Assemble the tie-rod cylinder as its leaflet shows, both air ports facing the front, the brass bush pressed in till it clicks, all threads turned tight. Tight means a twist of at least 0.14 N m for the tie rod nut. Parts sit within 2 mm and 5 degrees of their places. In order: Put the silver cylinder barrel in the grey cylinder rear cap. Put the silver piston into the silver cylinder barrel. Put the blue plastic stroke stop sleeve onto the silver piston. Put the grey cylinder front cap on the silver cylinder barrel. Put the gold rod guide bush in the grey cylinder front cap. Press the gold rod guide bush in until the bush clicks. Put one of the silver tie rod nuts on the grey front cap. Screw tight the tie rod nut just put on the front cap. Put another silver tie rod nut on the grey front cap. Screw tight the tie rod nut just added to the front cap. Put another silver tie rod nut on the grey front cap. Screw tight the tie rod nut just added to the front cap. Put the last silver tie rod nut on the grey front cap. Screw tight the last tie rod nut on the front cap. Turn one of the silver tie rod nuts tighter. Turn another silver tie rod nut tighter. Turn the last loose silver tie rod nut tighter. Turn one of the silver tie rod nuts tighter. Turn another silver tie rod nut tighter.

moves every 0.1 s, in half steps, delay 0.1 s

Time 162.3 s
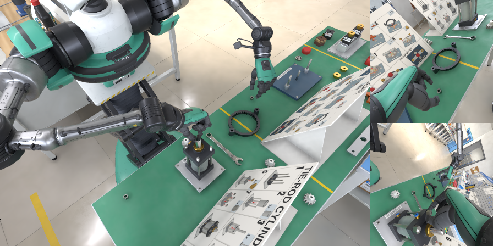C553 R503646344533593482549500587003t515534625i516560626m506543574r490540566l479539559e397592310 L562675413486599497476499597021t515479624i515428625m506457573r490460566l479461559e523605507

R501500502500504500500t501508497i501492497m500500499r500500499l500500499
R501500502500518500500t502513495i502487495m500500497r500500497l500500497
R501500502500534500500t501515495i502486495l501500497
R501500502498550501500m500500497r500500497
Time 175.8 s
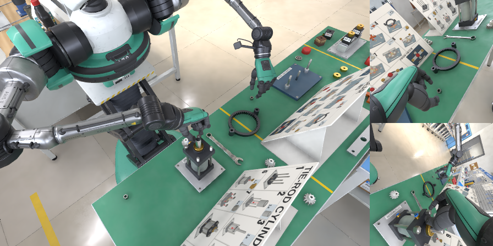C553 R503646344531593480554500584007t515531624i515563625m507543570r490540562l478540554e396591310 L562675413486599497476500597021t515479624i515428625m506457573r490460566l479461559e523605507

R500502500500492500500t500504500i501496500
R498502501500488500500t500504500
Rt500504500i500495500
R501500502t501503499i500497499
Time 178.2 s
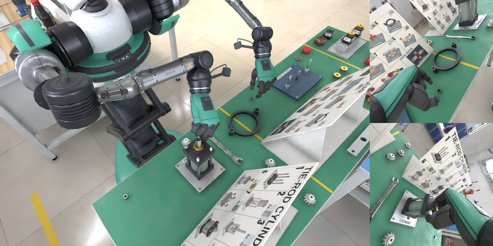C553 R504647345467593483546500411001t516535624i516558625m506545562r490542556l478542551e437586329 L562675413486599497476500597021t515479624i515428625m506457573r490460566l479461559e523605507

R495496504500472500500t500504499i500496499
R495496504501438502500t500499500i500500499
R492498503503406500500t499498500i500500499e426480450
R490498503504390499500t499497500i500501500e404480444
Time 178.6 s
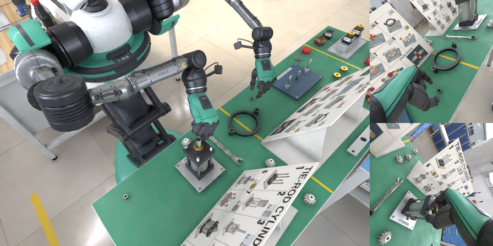C553 R504646345473592473572500431003t516534624i516560625m506545562r490542556l478542551e428583323 L562675413486599497476500597021t515479624i515428625m506457573r490460566l479461559e523605507

R490498503504386499500t499498500i500502500e389492443
R491500501504384499500t500498500e389504453
R491500501504388499500e394506464
R492498499503404498500e415496478
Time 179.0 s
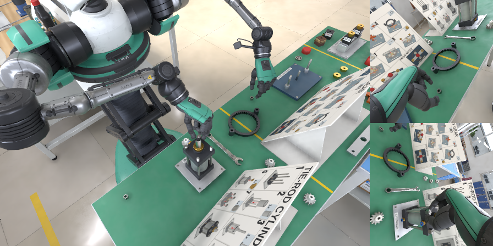C553 R503646345505593463599502517007t516532624i516562625m506545562r490542556l478542551e406582313 L562675413486599497476500597021t515479624i515428625m506457573r490460566l479461559e523605507

R493498498503418498500
R496498498504426499500i500499500
R498498497504430499500
R498498497503430498500i500498500
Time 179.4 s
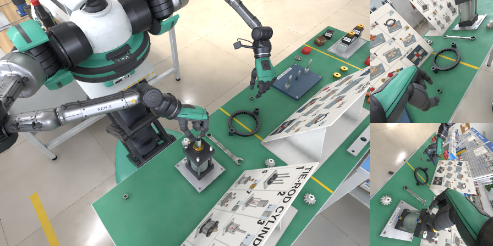C553 R503646345522593470578502562007t516531624i516563625m506545562r490542556l478542551e397584311 L562675413486599497476500597021t515479624i515428625m506457573r490460566l479461559e523605507

R498498497503440498500e490560490
R499498498503468498500i500499500m500500502r500499502l500499501
R502498499502490499500t500499500i500501500m500500504l500500503
Rm500499504r501497503l501498505
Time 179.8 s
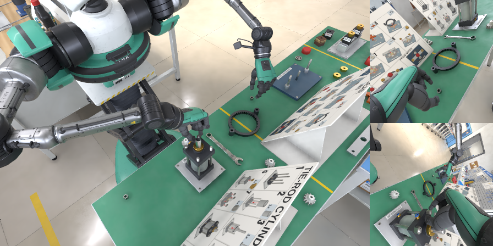C553 R503646344532593480554500584007t516531624i516562625m506545563r490542557l478542552e396591310 L562675413486599497476499597021t515479624i515428625m506457573r490460566l479461559e523605507

Rm500497504r500499505
Rm500498504l500499502
Rm500499504r500500503l500500502
Rt499499500m500502505r500500502
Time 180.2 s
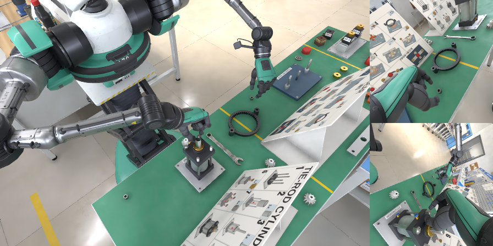C553 R503646344532593480554500584007t516531624i516563625m506542569r490540562l478540556e396591310 L562675413486599497476500597021t515479624i515428625m506457573r490460566l479461559e523605507

Rm500502504r500500502
R498500501500498500500t499503500i500496500m500501504r500500503l501499503
R497502500500492500500t499504500r500500503
R499502498502488499500i500496500
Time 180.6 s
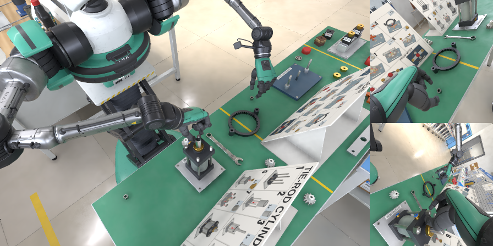C553 R503646344532593480552500586005t515532624i516561625m506543574r490540565l479539559e396592310 L562675413486599497476500597021t515479624i515428625m506457573r490460566l479461559e523605507

R500502500t500504500i500497500
R501500502t500503500i500501500
R501500502498502501500t501500500i500498500
R501500502498508501500t501505498i501493498m500500499r500500499l500500499
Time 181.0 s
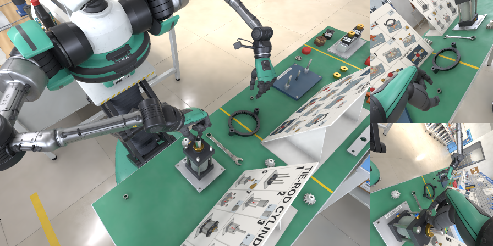C553 R503646344533593482549500587003t515534624i516560626m506543574r490540566l479539560e397593310 L562675413486599497476499597021t515479624i515428625m506457573r490460566l479461559e523605507

R501500502500522500500t501511496i502487496m500500497r500500497l500500497
R501500502500538500500t501514495i502486495l501500497
R502500503498554501500m500500497r500500497
R502500503498564501500t502513496m500500497r500500497l501501497e511476505
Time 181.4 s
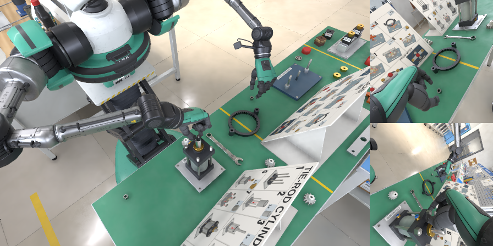C553 R503646344528593475566500575001t515535624i516558625m507543571r490540563l479539557e397587311 L562675413486599497476500597021t515479624i515428625m506457573r490460566l479461559e523605507

R502500503498570501500m500500497e516504501
R504500502497578500500m500500497r500500497
R506500501497588500500i502486495m500500497r500500497l500500498
R507500500497598500500
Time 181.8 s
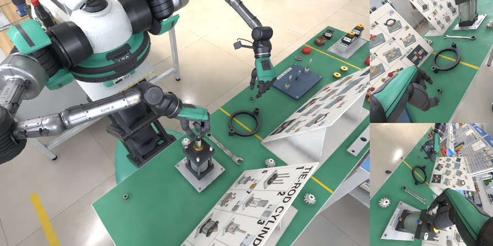C553 R503646345511593464595501531001t515535624i516558625m507544568r490540560l479540555e404588312 L562675413486599497476500597021t515479624i515428625m506457573r490460566l479461559e523605507

R509500499497608500500m500500497r500501497l500500498e602496534
R508500497497614500500e611496547
R506500495496616501500i502487495m500500497l500501498e611504557
R504500495497608502500e597514558
